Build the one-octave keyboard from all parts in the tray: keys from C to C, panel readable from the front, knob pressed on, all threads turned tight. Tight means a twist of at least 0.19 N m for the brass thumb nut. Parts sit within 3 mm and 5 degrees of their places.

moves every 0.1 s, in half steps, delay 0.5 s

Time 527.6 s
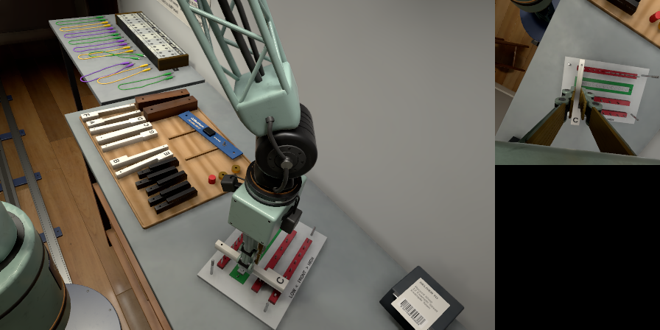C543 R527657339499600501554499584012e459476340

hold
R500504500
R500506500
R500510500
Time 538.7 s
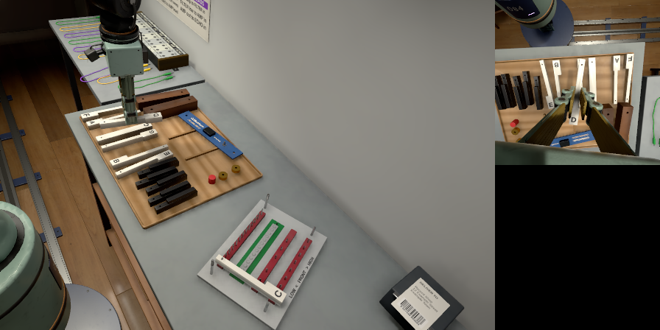C543 R438652450498600503459497591013e410467390

R580502412492528497500
R580502410492528497500
R582502410492528497500
R582500410495528495500
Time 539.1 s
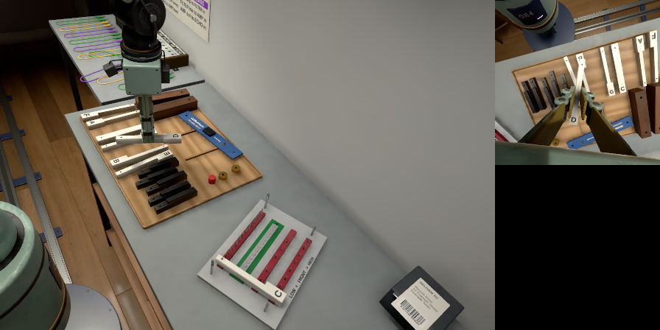C543 R457651428498600503481497598013e418466381

R582502410495528495500
R583502406493528495500
R587502405492530497500
R587502403492530497500
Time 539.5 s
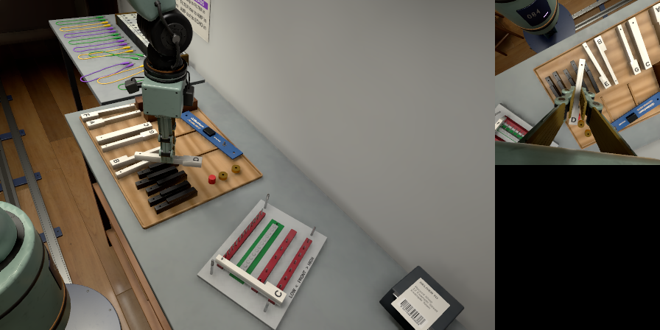C543 R473651410498600503502497600013e426466372

R589502403492530497500
R589504401494530497500
R589504401494526497500
R587508403494522497500
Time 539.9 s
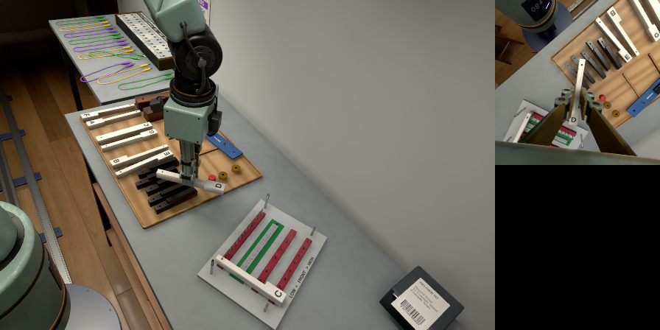C543 R491651391499600503522497598013e434467364

R582512408492516497500
R577520416494510497500
R560528435495506495500
R542538452
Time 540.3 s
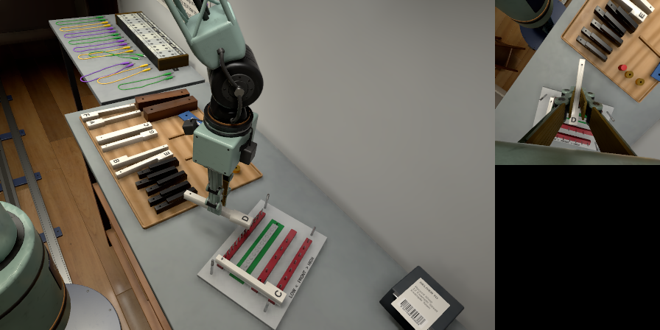C543 R509651371499600502543498590013e444470355

R522536475
R510530491
R500516500
hold
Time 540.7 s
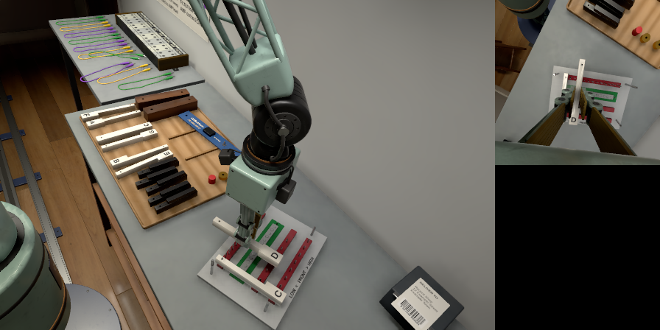C543 R526653352498600502553499585013e457475346

hold
hold
hold
R502504500
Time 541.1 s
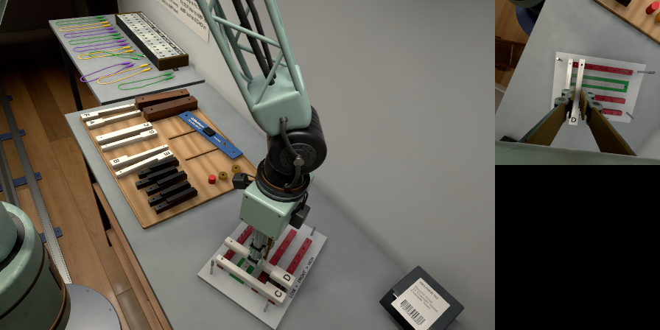C543 R532660345500600501554500584013e464479343

R502506500500500502500
R500508500
R500510500
R500512500
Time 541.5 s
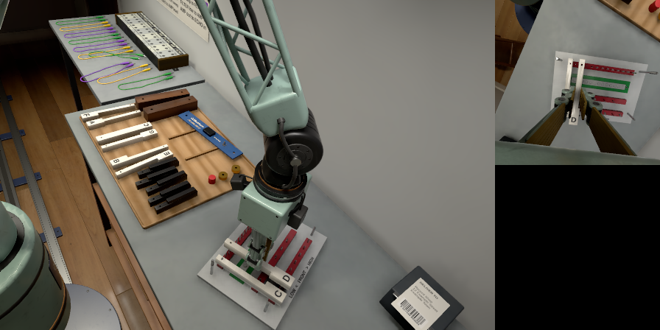C543 R532661345501600500554500584013e464479344

R500512500
R500510500
R500510500
R500512500
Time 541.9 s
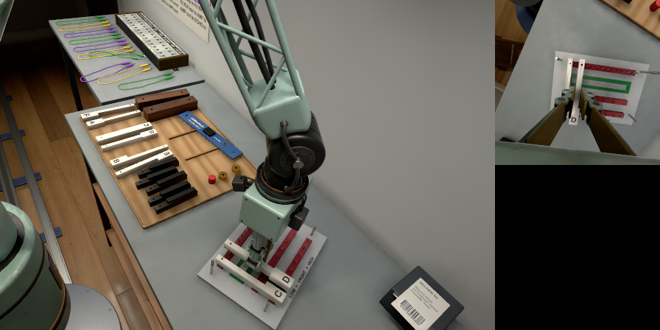C543 R532662345499600500554501584013e466480344

R500512500
R500510500
R500510500
R500510500
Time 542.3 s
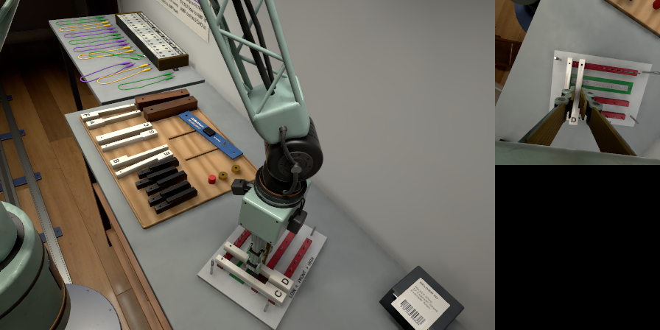C543 R532665345500600500554500584013e468481344

R500510500
R500506500
hold
R500500500
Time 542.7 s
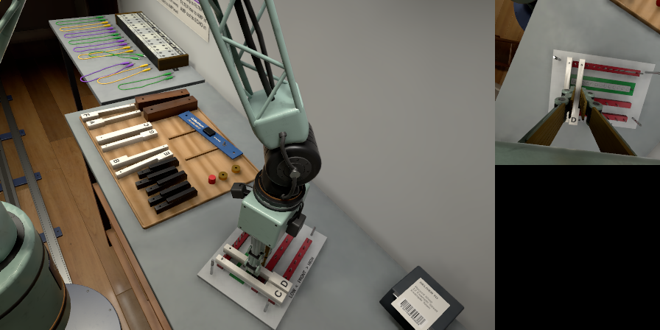C543 R532667345500600500554500584013e470482344

R500500500
hold
hold
hold
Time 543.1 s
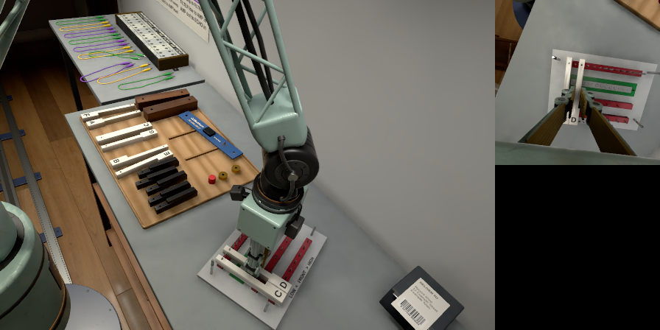C543 R532669345500600500554500584013e471483344

hold
R500500500500500500510
R500500500500500500504
hold
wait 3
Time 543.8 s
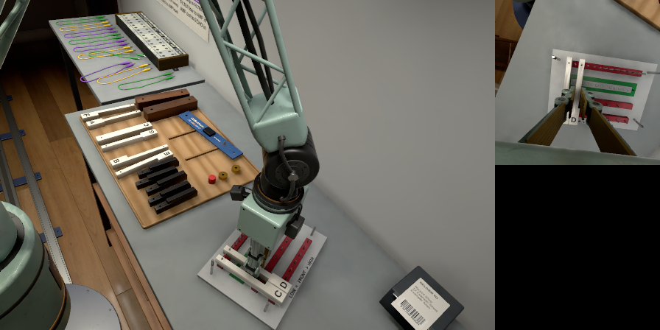C543 R532669345500600500554500584013e471483344

R500486500
R497470504
R483458517500498500500
R464456535500494500500
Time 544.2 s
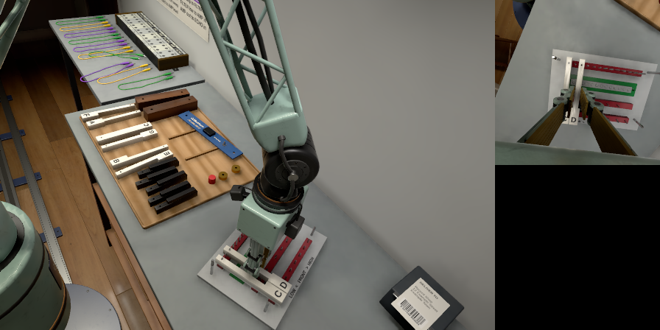C543 R532669345500600500554500584017e471483344

R441464559500484500500
R422474576502474500500
R414488587502462502500
R410492588502454502504
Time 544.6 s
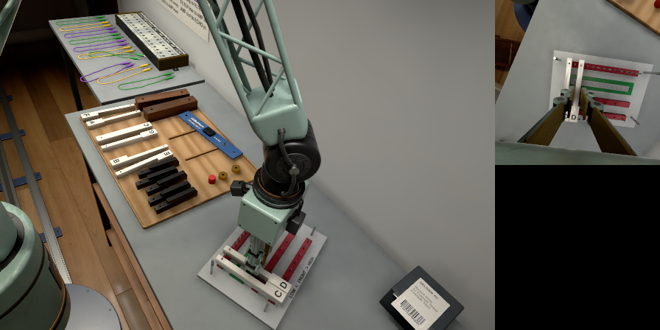C543 R531664346500600500554500584017e468481344

R412498591502452502500
R410500588503450505500
R410502588503450505500
R410500588503450505500
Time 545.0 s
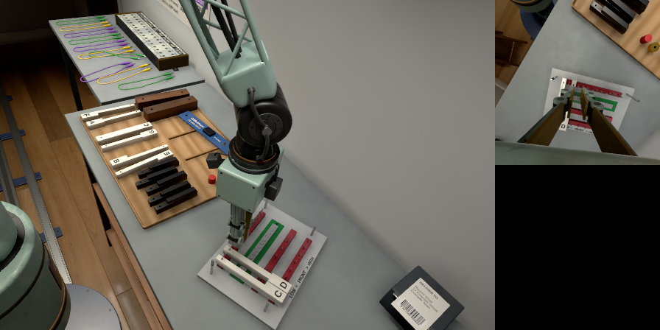C543 R518658359501600499542500591017e456474350

R410500588503450505500
R412502587505450505500
R415502583505452505500
R415502581505454507500
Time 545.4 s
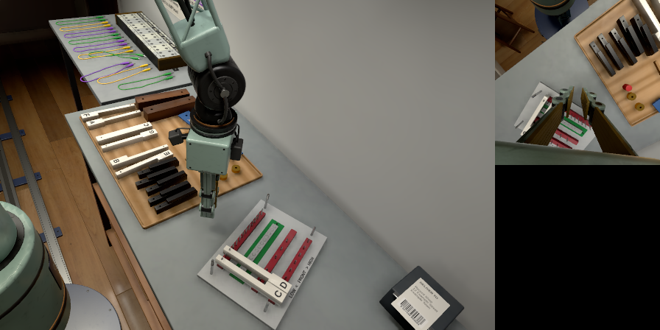C543 R500657378501600498507502600021e444470360

R417502582503456507500
R417504582503458505500
R420508580505462505500
R422516576505470507500
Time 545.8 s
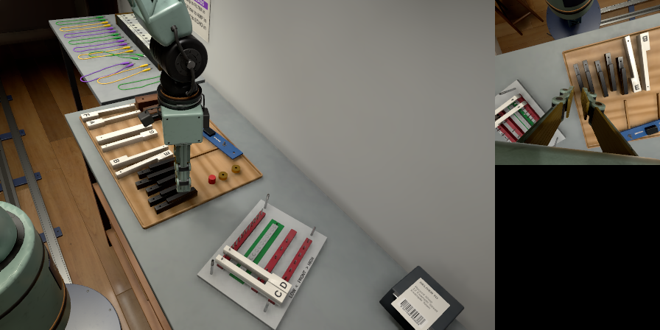C543 R481657396502600498471503596021e434468370

R432522566505480507500
R449530552
R466534533
R485532516505500505500
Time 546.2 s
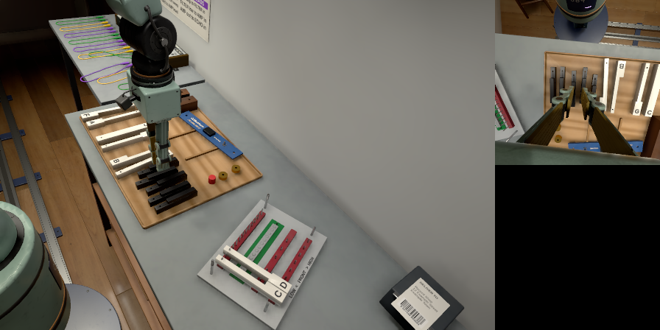C543 R464657414503600498443504582021e425467379

R495522503
hold
R500502500502500502500
hold
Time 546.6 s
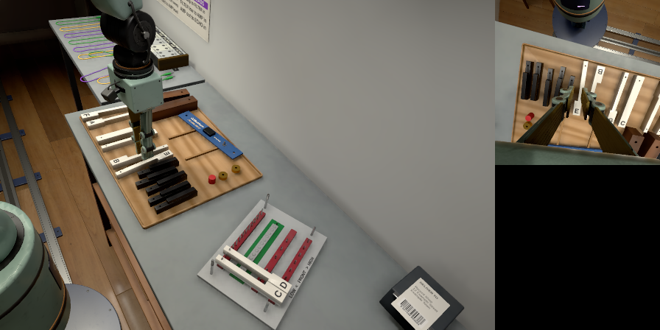C543 R451662426502600498433503574021e421469390

hold
R500506500
R500514500
R500522500
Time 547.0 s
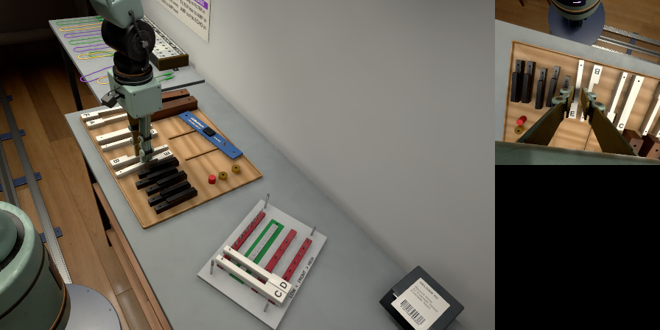C543 R450666427500600500433500574021e424471394

R500524500
R500522500
R500518500
R500514500
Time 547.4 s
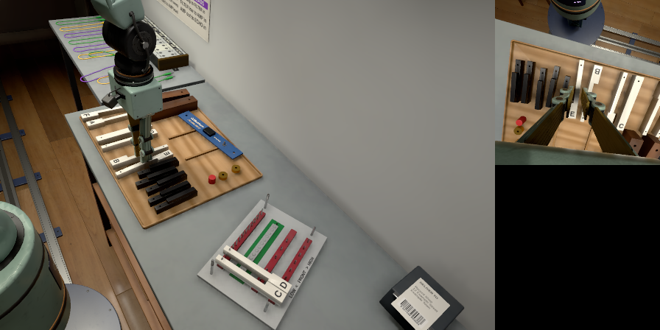C543 R450667427500600500433500574021e424471394

R500508500
hold
hold
R502502502500500500487
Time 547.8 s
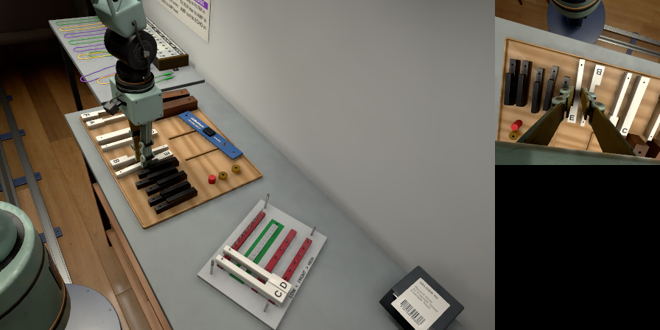C543 R450672427500600500433500574021e428474399

hold
R500500500
hold
hold
hold
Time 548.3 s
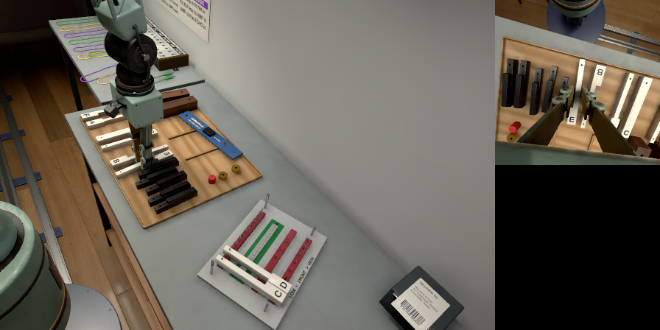C543 R450673427500600500433500574021e430475401

hold
hold
R500486500
R502470500
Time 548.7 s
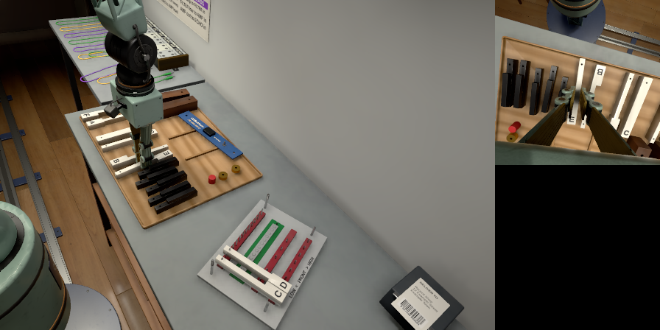C543 R450673427500600500433500574012e430476401

R507448495500502500500
R514434486500504500500
R532430469500510500500
R552438456500518500500
R571454441498528500500
R581468430496538499500
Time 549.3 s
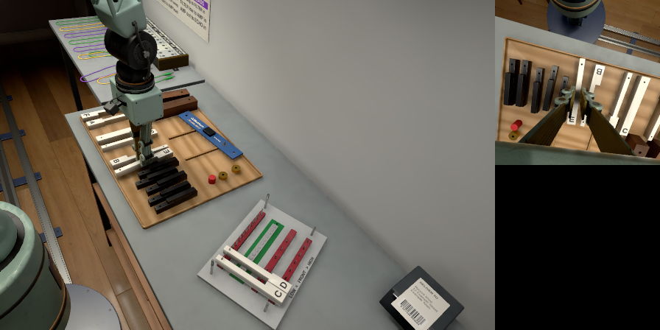C543 R451670427500600500433500574012e427474398

R586484423496542497500
R588492423494544497500
R588498421492546497500
R590502420492546497500
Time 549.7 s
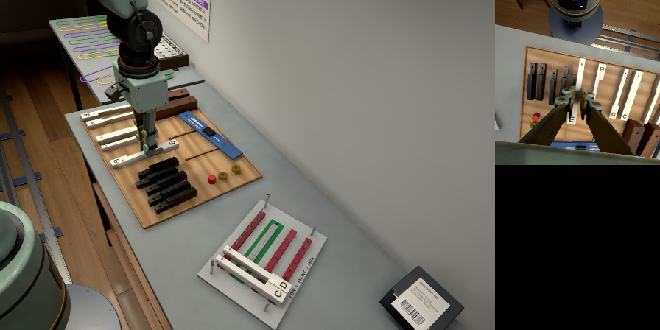C543 R457656422499600502439498579012e421466382

R591502418495546495500
R591502416495546495500
R591502418494546497500
R593504418494548497500
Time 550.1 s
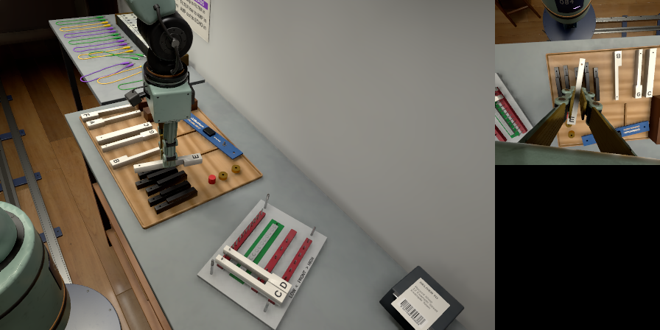C543 R474651407498600503464496593012e426465370

R593504418492548497500
R591502418492546497500
R592504420494544497500
R593508418494540497500
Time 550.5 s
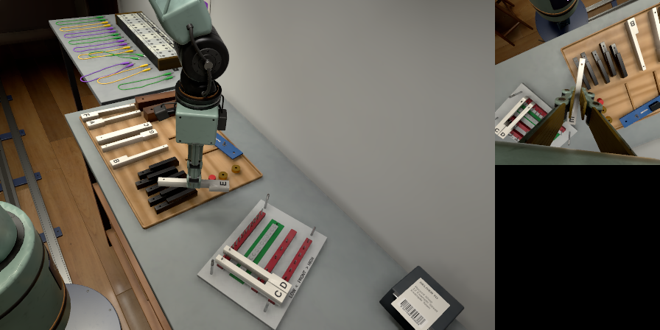C543 R491651392498600503493497600012e436467363

R586514423495532495500
R578520432497522495500
R562528447497512495500
R543536463
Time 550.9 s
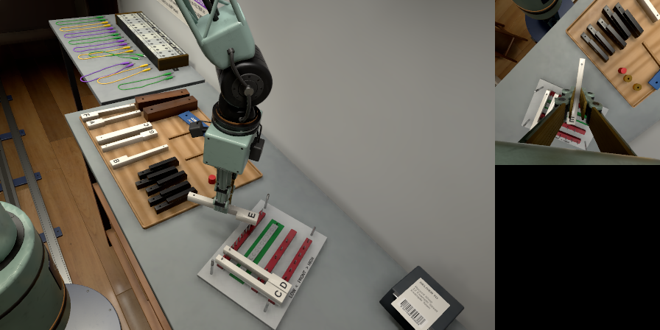C543 R512651373498600502531499595012e447471356

R524536480
R510528491
R502518500
hold
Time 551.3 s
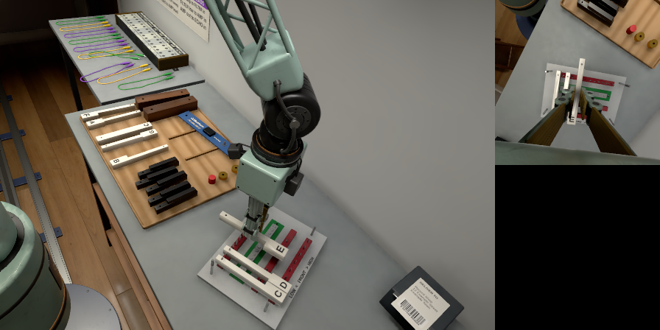C543 R530653357499600502552499585012e459476349

hold
hold
R498502500
R498504498500502500500
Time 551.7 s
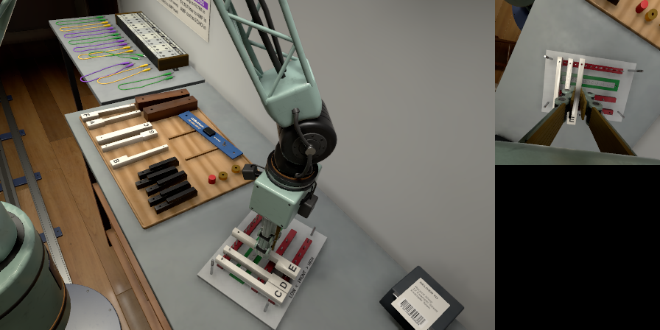C543 R536660351499600501554500584012e467480347

R500506498
R500508500
R500512500
R500512500
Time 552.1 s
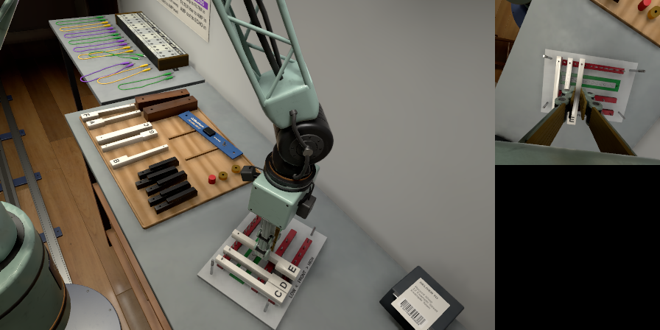C543 R536661352500600500554500584012e467481347

R500512500
R500510500
R500512500
R500510500
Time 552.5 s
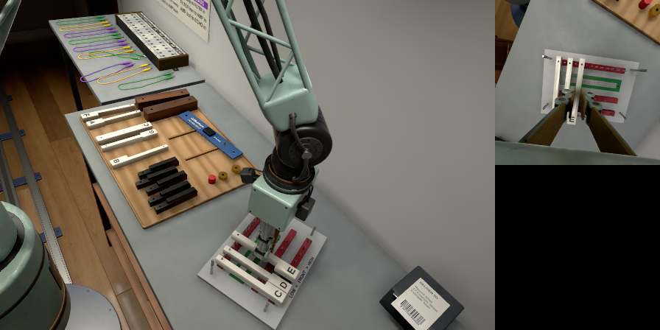C543 R536662351500600500555500584012e468481347

R500510500
R500510500
R500512500
R500512500
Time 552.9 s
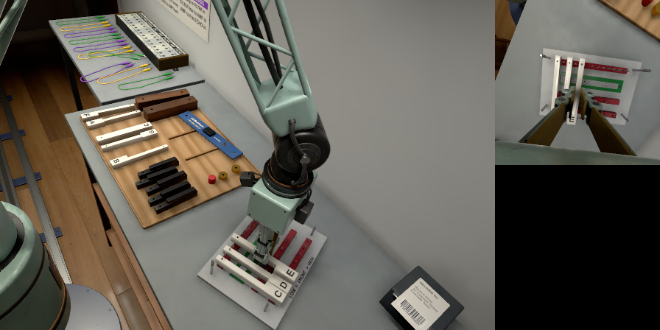C543 R536665351500600500554500584012e470482347

R500510500
hold
hold
hold
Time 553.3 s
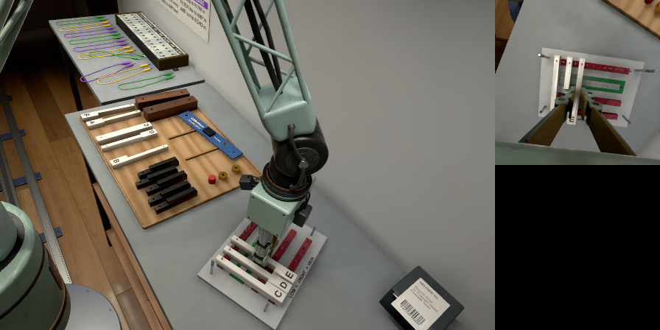C543 R536667351500600500554500584012e472483347

R500502500500500500510
R500502500500500500504
hold
hold
hold
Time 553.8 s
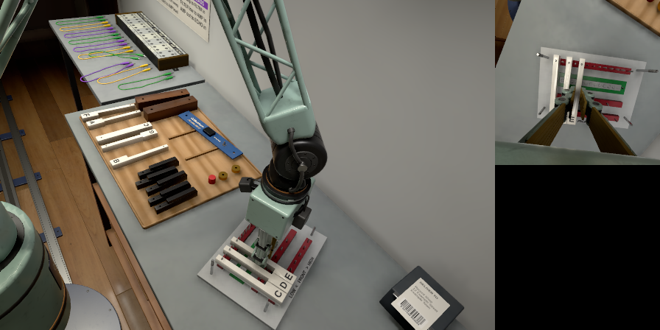C543 R536669351500600500555500584012e473484347

hold
hold
hold
R500484500
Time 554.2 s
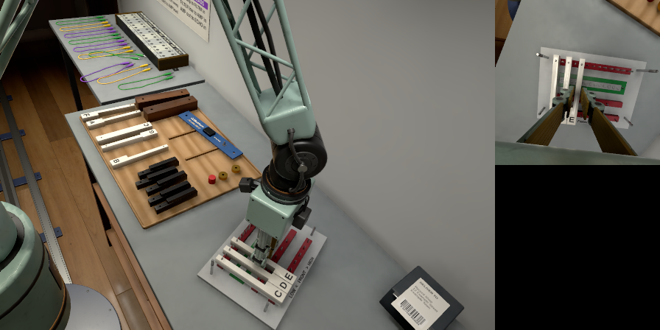C543 R536669351500600500555500584016e473485347

R497470504
R483456517
R465456537500498500500
R439460563498494500500
R424474581500490502500
R413486593500486502500
